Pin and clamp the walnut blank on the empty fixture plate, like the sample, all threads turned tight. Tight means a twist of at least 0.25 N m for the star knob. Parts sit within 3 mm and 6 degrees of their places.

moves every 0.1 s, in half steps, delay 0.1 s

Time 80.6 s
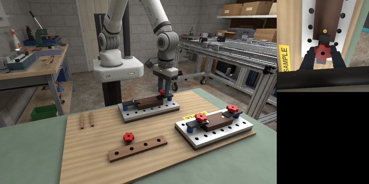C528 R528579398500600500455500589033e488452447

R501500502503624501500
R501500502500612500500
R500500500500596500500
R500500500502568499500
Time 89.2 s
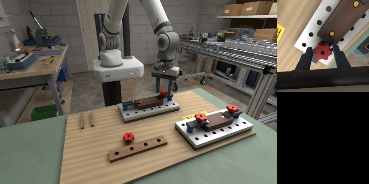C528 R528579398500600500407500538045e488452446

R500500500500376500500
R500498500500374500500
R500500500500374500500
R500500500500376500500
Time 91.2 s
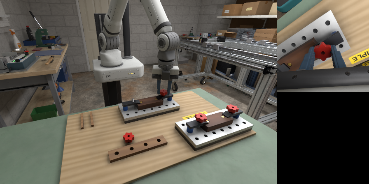C528 R528580398500600500599500488034e488452446

hold
hold
R498498501500544500500
R498498501500590500500
R498500501500616500500
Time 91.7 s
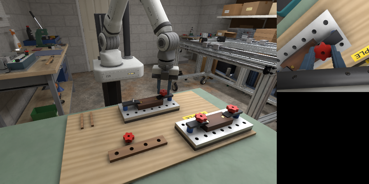C528 R528580398500600500598500479033e488452446

R498500501500622500500
R498500501500624500500
R498500501500626500500
R500498500500626500500
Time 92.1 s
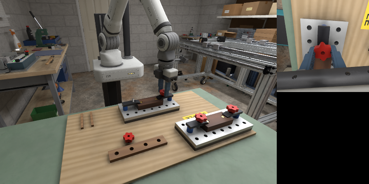C528 R528580398500600501549500413033e488452446

R500498500498626501500
R500498500498624501500
R500498500501624502500
R500498500501626502500
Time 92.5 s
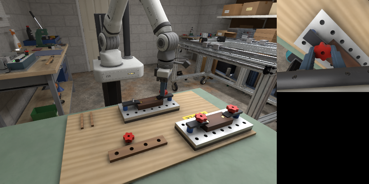C528 R528580398501600500463501407033e488452446

R500498500501626502500
R500498500501626502500
R498498501501626502500
R498498501501626502500
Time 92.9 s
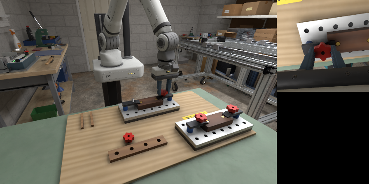C528 R528580398501600500405501470033e488452446

R498500501501624502500
R498500501501624502500
R498500501501626502500
R498500501503626501500
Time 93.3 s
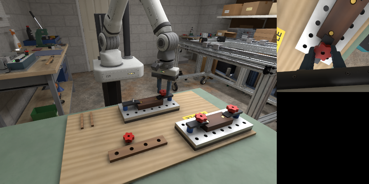C528 R528580398501600500416501555033e488452446

R498500501503626501500
R498500501503626501500
R498500501502624499500
R498498501502612499500
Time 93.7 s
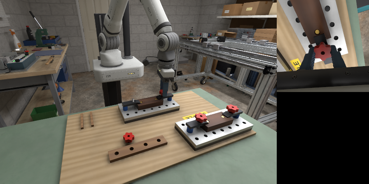C528 R528580398500600500490500599033e488452446

R498498501502596499500
R498498501502568499500
R498498501502542499512
hold
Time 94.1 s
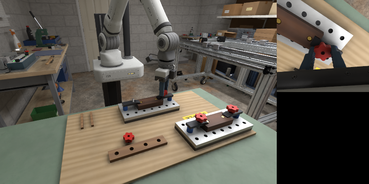C528 R528580398500600500557500582033e488452446

R498498501502506499500
hold
R502500499500492500500
R500500500500456500500
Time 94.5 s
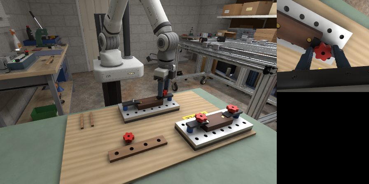C528 R528580398500600500561500579045e488452446

R501500502500414500500
R501500502500388500500
R500500500500378500500
R500500500500376500500
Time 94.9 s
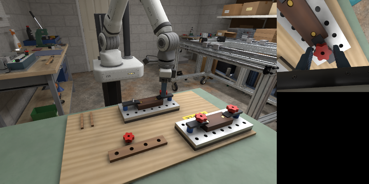C528 R528580398500600500505500600045e488452446

R500500500502376499500
R500500500502376499500
R500498500500376500500
R500498500499374498500
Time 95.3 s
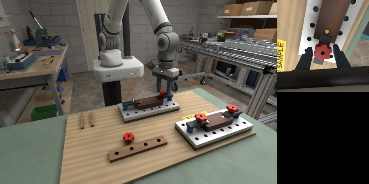C528 R528580398500600501426500567045e488452446

R500500500500374500500
R500500500500376500500
R500500500500376500500
R500498500500376500500
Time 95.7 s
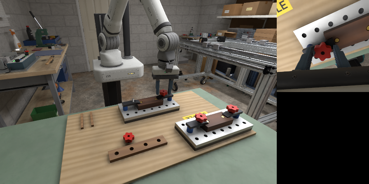C528 R528580398500600500400500496045e488452446

R498500501500376500500
R500500500500374500500
R500500500500374500500
R500498500500376500500
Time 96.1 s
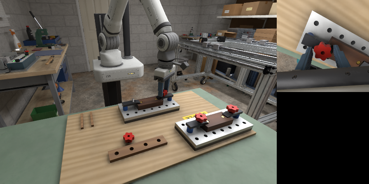C528 R528580398500600500449500414045e488452446

R500500500500376500500
R500500500500376500500
R500500500500376500500
R500498500500374500500
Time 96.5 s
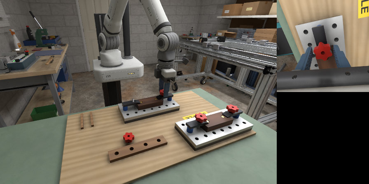C528 R528580398500600500534500406045e488452446

R500500500500376500500
R500500500500388500500
R500500500500404500500
R500498500500432500500
